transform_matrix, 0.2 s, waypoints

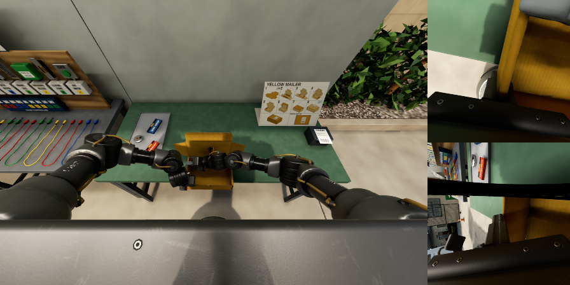R 463 139 94, 20 81 -55, 25 -58 -77, 0. L 376 147 20, 18 0 -98, -1 -100 0, 9. Base. Head 0 56. Camera 118 -2 811, 56 0 -83, 0 -100 0
right matrix: 0.947 0.249 0.205 0.463 -0.021 -0.585 0.811 0.139 0.322 -0.772 -0.548 0.094; gripper: 0.000
left matrix: 0.984 -0.015 0.179 0.376 -0.015 -1.000 -0.002 0.147 0.179 0.000 -0.984 0.020; gripper: 0.009
base: 0.000 0.000 0.000
head: -0.001 0.978

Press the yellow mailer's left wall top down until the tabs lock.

right matrix: 0.949 0.243 0.201 0.462 -0.013 -0.608 0.794 0.139 0.315 -0.756 -0.574 0.080
left gripper: 0.012
